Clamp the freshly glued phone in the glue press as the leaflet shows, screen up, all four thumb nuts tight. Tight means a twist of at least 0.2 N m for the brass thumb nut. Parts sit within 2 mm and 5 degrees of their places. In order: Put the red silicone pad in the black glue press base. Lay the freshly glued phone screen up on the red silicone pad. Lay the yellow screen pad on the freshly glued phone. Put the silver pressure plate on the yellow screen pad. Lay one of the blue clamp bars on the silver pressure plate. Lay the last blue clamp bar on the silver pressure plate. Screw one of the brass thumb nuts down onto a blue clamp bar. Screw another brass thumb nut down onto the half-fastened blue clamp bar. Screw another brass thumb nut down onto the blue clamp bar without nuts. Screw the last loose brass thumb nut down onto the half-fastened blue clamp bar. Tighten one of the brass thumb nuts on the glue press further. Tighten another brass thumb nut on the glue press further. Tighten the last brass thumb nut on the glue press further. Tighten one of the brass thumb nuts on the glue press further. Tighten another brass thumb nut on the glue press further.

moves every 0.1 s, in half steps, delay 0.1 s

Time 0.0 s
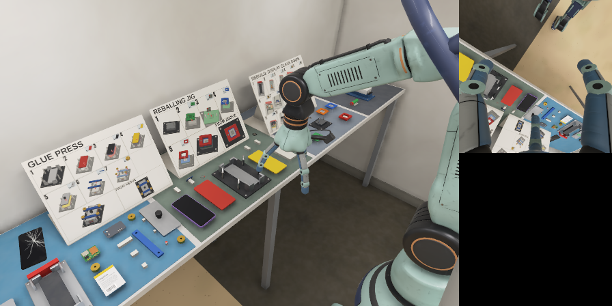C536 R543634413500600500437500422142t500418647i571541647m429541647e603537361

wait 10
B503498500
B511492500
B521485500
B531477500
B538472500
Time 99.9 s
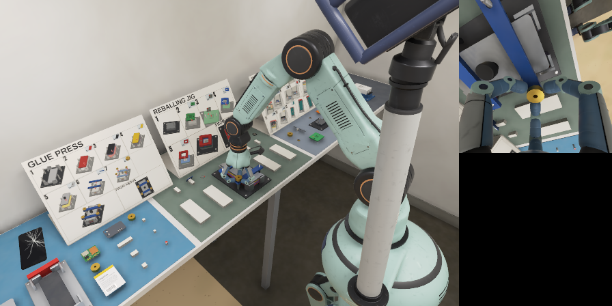C536 R510693470500600500494500400029t500478633i519511632m481511633e552562438

R500500500500398500500t500505500i496497500m505497500
R500500500500482500500
R500500500500570500500t500505500
R500502500500610500500t500500499i498499498m502499498
R500502500500620500500t500503497i494498496m505496495
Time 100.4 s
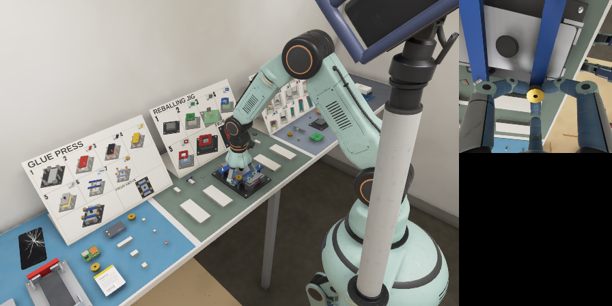C536 R510692469500600500533500405023t500481633i518509633m484510634e552562438

R500502500500620500500t500506496i490496494m509494493
R500500500500618500500t500507496i490496494
R500500500500620500500
R500500500500620500500
R500500500500618500500m508494494
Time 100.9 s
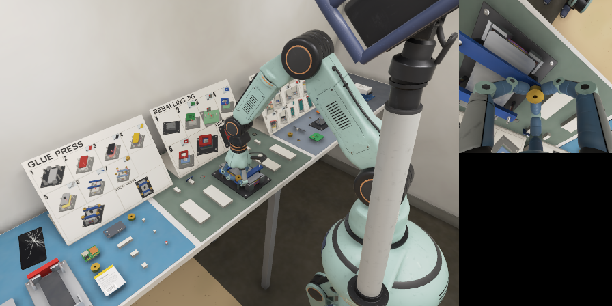C536 R510693469500600500429500430021t500481632i516509632m485509632e552562438

R500500500500620500500
R500498500500620500500
R501498498500620500500
R501500498500618500500
R501500498500618500500
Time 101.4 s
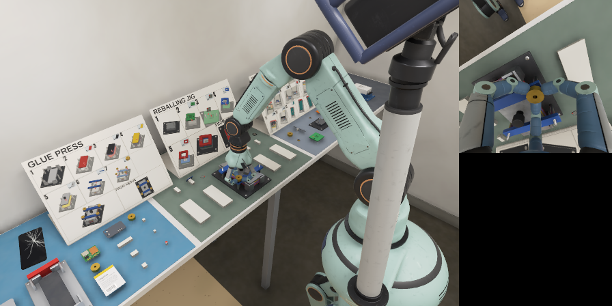C536 R510693470500600500406500534021t500481632i516509631m485509632e552562438

R501498498500618500500
R501498498500618500500
R501498498500620500500
R501498498501620498500i492495495m508493494
R500498500501618498500
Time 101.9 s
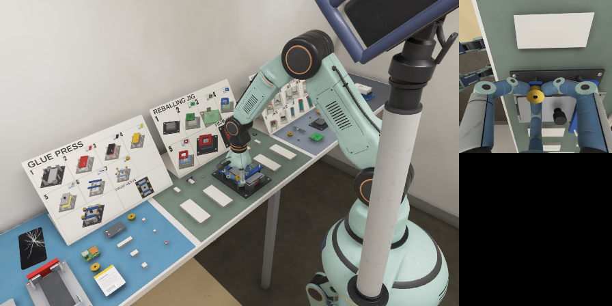C536 R510693470500600500490500599021t500482632i516510631m485510632e552562438

R498498499502620501500
R500498497502620501500
R501498498500618500500
R500498500500618500500
R498498499501618498500t500504497i493497496m506494496
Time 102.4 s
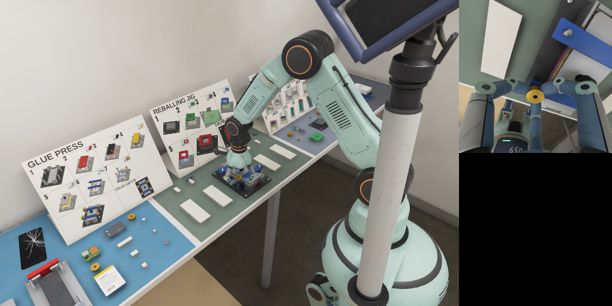C536 R510693470500600500585500552021t500482632i516509632m485509632e552562438

R498498499501618498500t500502499i498499499m502498499
R500498500500610500500t500499500i501500500m499500500
R500498500502570501500t500497500i502501500m498501500
hold
R498500499500504500500
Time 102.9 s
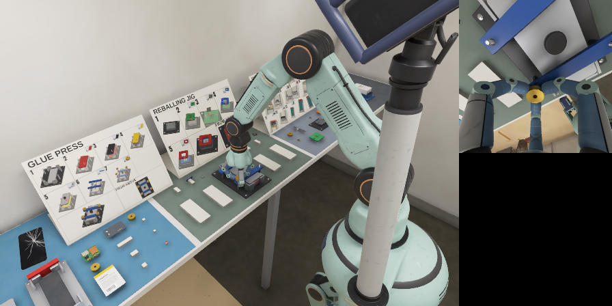C536 R510693470500600500592500460024t500480632i518510632m483511633e552562438

Rm499500499
R500500500500492500500
R500500500500450500500
R500500500500404500500
R500500500500384500500
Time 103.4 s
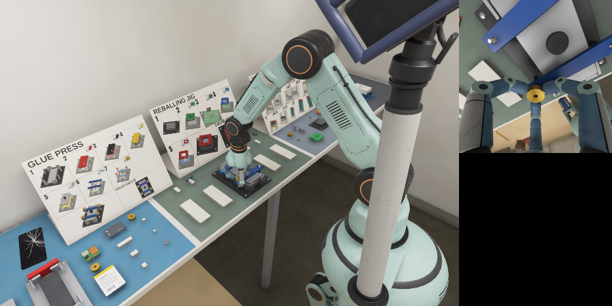C536 R510693469500600500596500473027t500478632i518511632m482511632e552562438

R500500500500382500500
R500500500500382500500
R500500500498382499500
R500500500498382499500i501500500
R500502500500382500500m499500501
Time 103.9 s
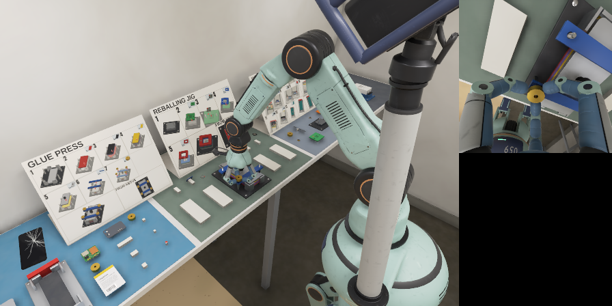C536 R510693469500600500567500574027t500478632i518511632m482511632e552562438

R500500500500380500500
R500500500500380500500
R500500500500382500500
R500500500500382500500t500499501
R500500500498380499500
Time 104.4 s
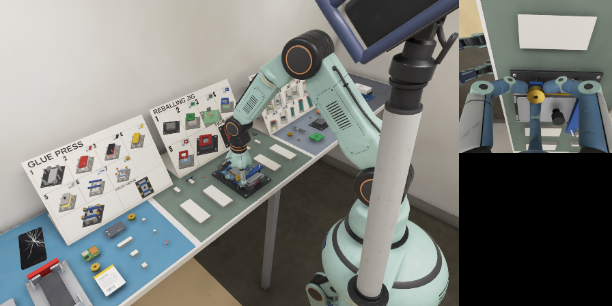C536 R510693469500600501463500593028t500478632i519511632m481511633e552562438

R500500500498382499500
R500500500500382500500
R500500500500382500500
R500500500498382499500
R500500500498380499500
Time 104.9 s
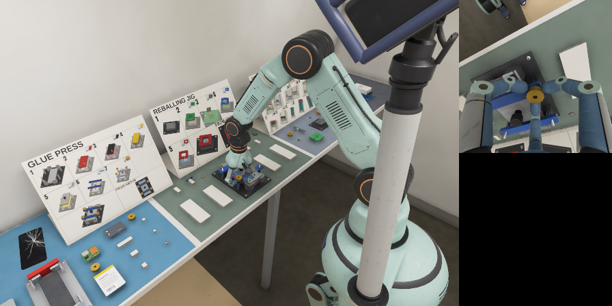C536 R510693469500600500400500507029t500477633i519511632m481511633e552562438

R500500500500382500500
R500500500499382502500
R500500500500382500500
R500500500500382500500
R500500500500380500500
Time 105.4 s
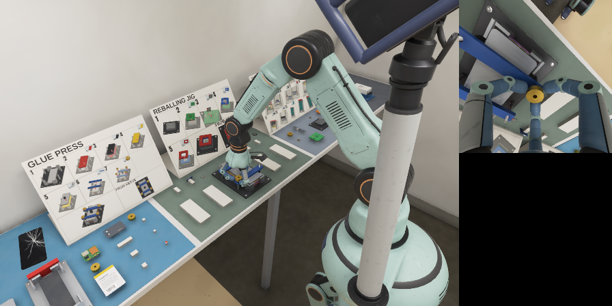C536 R510693469500600500451500413029t500477633i519511632m481511633e552562438

R500500500500382500500
R500500500500382500500
R500500500500396500500t500505500i496498501m504498500
R500500500500482500500
R500500500500570500500t500505500i496498500m504498500
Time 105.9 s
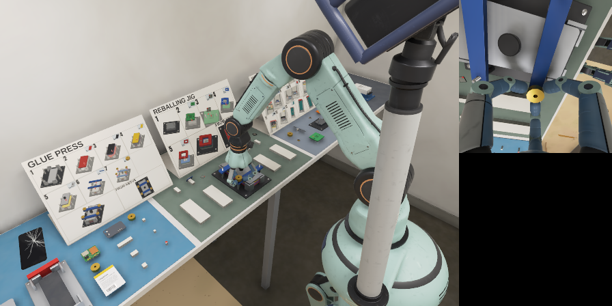C536 R510693469500600500554500416027t500478633i519511632m481510633e552562438

R500502500500610500500t500499500i500501500
R500502500500620500500t500502498i496498497m503497498
R500502500500620500500t500505496i492496495m507495495
R500500500500618500500t500508495i489494493m509493493
R502500501500618500500i491494494
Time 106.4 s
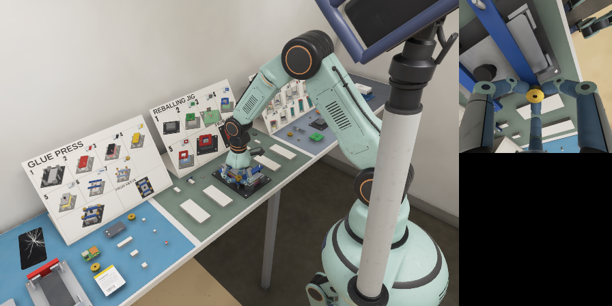C536 R510693469500600500466500406022t500480633i516509632m485510632e552562438

R502500501500620500500
R500500500500620500500
R501498498500618500500
R501498498500618500500
R501500498500620500500
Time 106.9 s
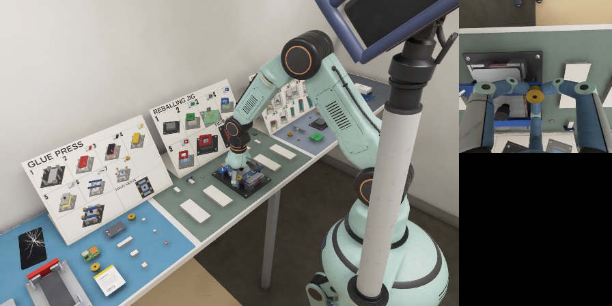C536 R510693470500600500401500489020t500481632i515509632m485510632e552562438

R501498498500620500500
R501498498500618500500
R501498498500618500500
R501498498500618500500i493494495m508492494
R500498497500620500500
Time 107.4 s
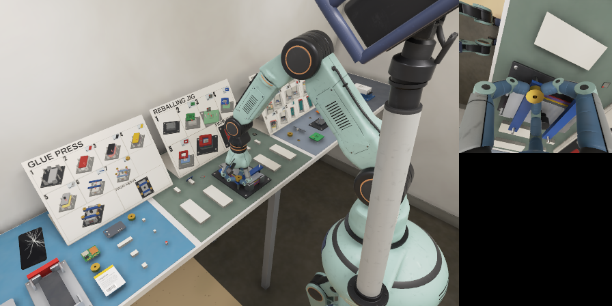C536 R510693470500600500447500585020t500481632i515509632m485510632e552562438

R500498497500620500500
R500498497501620498500
R500498497501618498500
R500498497502620501500
R498498499502620501500
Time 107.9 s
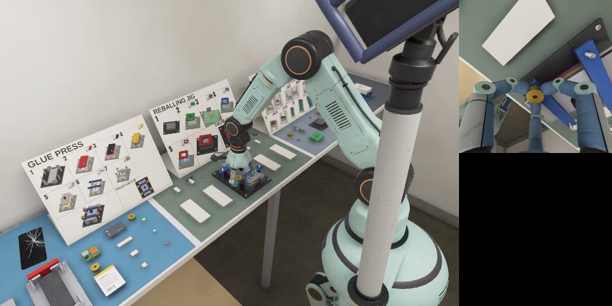C536 R510693470501600500554500584020t500481632i515509632m485509632e551562438

R497498498500618500500
R497498498501618498500t500505497i495495497m506494496
R498498499501618498500t500502499i498498499m502498499
R497498500502612501500t500499500i501500500m499500500
R497498500502570501500t500497500i502502500m497501500
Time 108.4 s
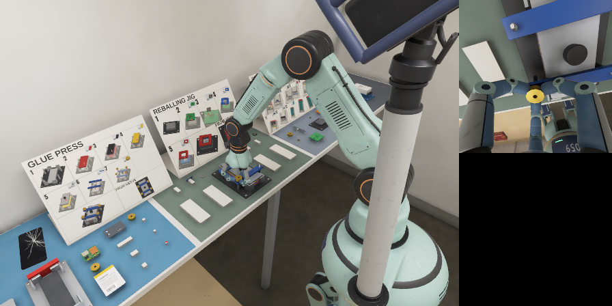C536 R510693469500600500599500488021t500481632i516509632m485510632e552562438

hold
Ri501501499
hold
R500500500500492500500
R500500500500450500500
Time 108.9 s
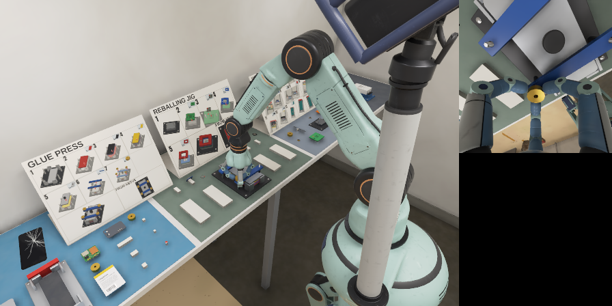C536 R510693469500600500591500458027t500478632i518511632m482511632e552562438

R500500500498406499500
R500500500498384499500
R500500500500382500500
R500500500500382500500i501500500m499501500
R500500500500382500500
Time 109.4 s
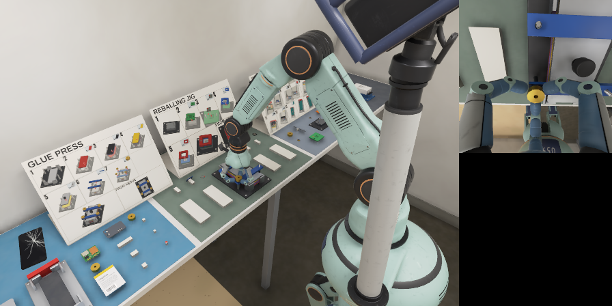C536 R510693469500600500593500538027t500478632i518511632m482511632e551562438

R500500500500380500500
R500500500499380502500
R500500500497380500500
R500500500498382499500
R500500500500382500500
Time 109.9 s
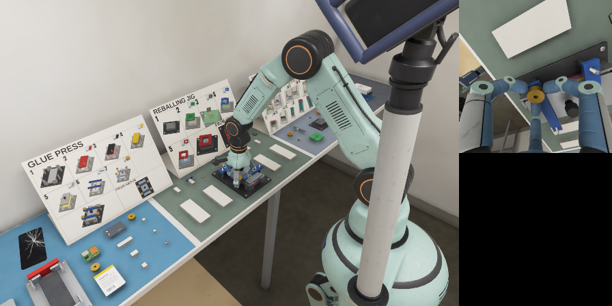C536 R510693469500600500507500600029t500478632i519511632m481512632e552562438

R500500500500382500500m499500500
R500500500500380500500
R500500500500380500500
R500500500500380500500
R500500500500382500500
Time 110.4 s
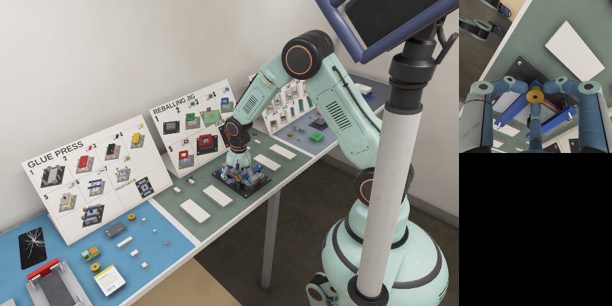C536 R510693469500600500413500549029t500478632i519511632m480511632e552562438

R500500500498380499500
R500500500498382499500
R500500500500382500500
R500500500500382500500
R500500500500380500500
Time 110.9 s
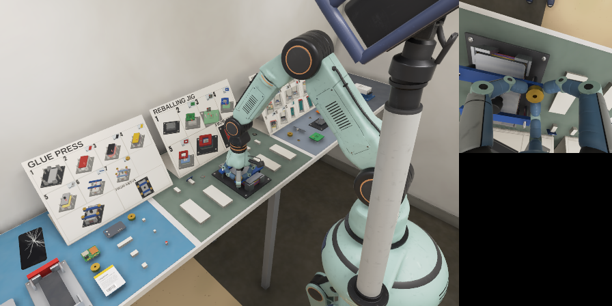C536 R510693469500600500418500443029t500478632i519511632m480512632e552562438

R500500500500380500500
R500500500500382500500
R500500500500382500500
R500500500500382500500
R500500500500398500500t500505500i496498500m504498500
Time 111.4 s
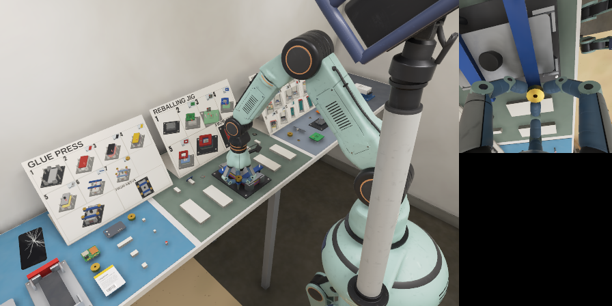C536 R510693469500600500516500401029t500478632i519511632m480512632e552562438

R500500500500480500500
R500502500500570500500m504497500
R500502500500612500500t500498500i501501500m504497500
R500502500500620500500t500501499i498499499m502498499
R500500500500620500500t500504497i494496496m505497496
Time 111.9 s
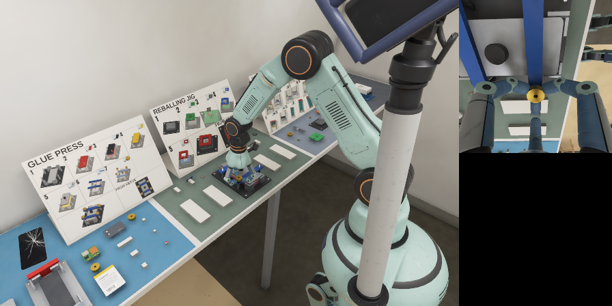C536 R510693469500600500511500401023t500480633i517510633m484510633e551562438

R502500501500620500500t500508496i490494494m508495494
R500500500500618500500t500508496m508495494
R501500498500620500500
R501500498500620500500
R500498500500620500500
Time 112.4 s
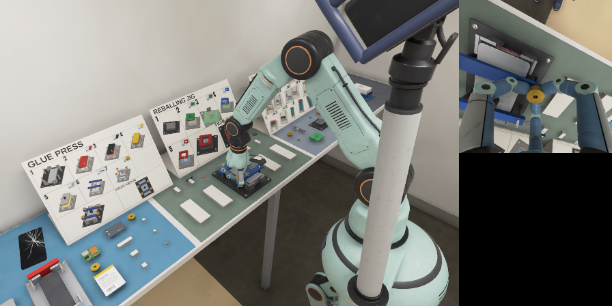C536 R510693470500600500415500447021t500481632i516509632m485509632e551562438

R498498499500620500500t500507496
R498500499500618500500
R498500499500618500500
R498498499501620498500
R498498499501620498500
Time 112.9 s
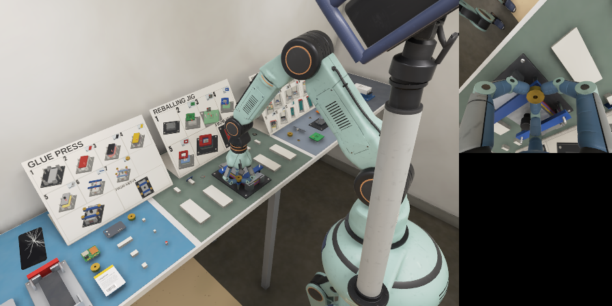C536 R510693470500600500416500554021t500481632i516509632m485509632e551562438

R498498499502620501500
R498498499502620501500
R498498499500620500500
R498498499500618500500
R500498500503618500500
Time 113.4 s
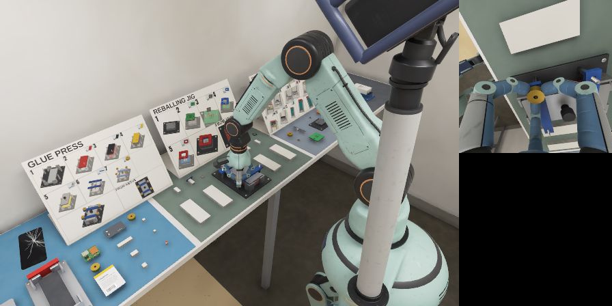C536 R510693469500600500512500599021t500481632i516509632m485509632e551562438

R500498500503618500500
R498498499500620500500
R500498500500618500500
R500498500500620500500t500505497i494495496m506495496
R500498500500618500500t500502499i498498499m502498499
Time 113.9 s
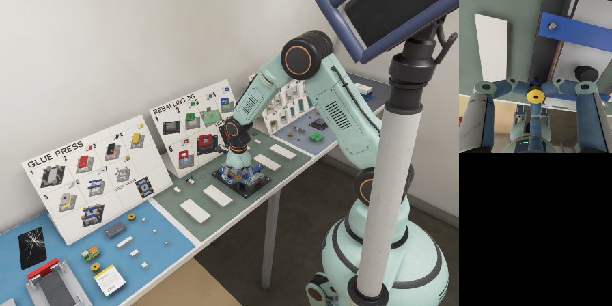C536 R510693469500600500595500532021t500481632i516509632m485509632e551562438

R500498500500612500500t500499500i501501500m499501500
R500498500501570498500t500497500i502502500m497502500
hold
hold
hold
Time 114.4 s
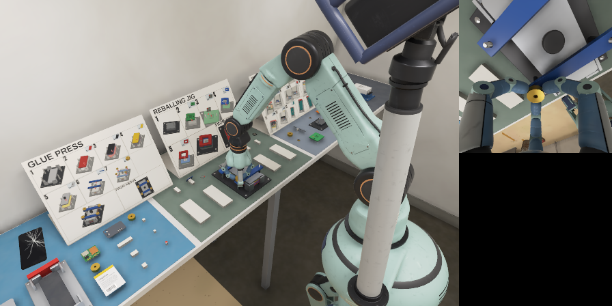C536 R510693469500600500591500458027t500479632i519511632m482511632e551562438

R500500500500452500500
R500500500499404502500
R500500500499388502500m499500500
R500500500500384500500
R500500500500386500500i501500500
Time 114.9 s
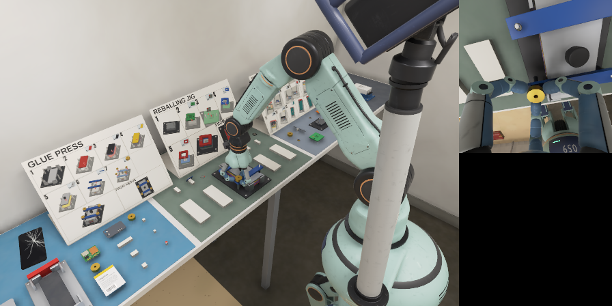C536 R510693469500600500599500513028t500478632i519511632m482511632e552562438

R500500500500386500500
R500500500500386500500
R500500500499384502500
R500500500499386502500
R500500500500386500500
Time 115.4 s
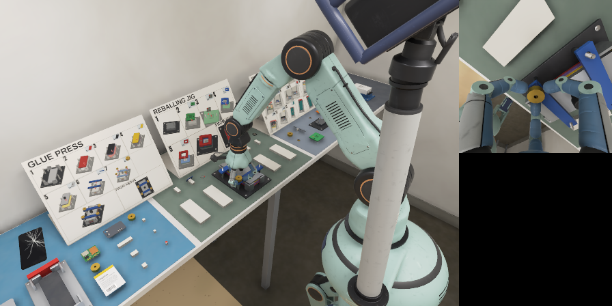C536 R510693469500600500534500594029t500478632i520511632m481511632e552562438

R500500500500384500500
R500500500498386499500
R500500500498388499500
R500502500500386500500
R500500500500386500500
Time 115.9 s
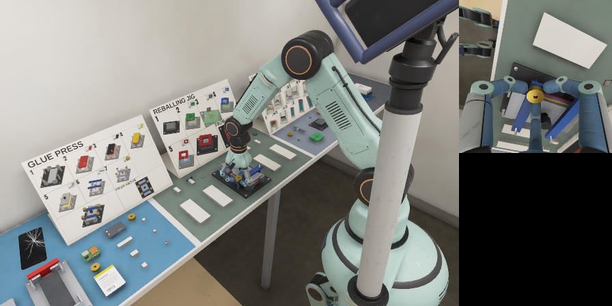C536 R510693469500600500433500574029t500478632i520511632m481511632e552562438

R500500500500400500500t500505500i496498500m504497500
R500500500500482500500
R500500500500568500500t500502500i496498500m504497500
R500500500500606500500t500498500i496498500m499500500
R500500500500614500500t500501498i496499498m504498497
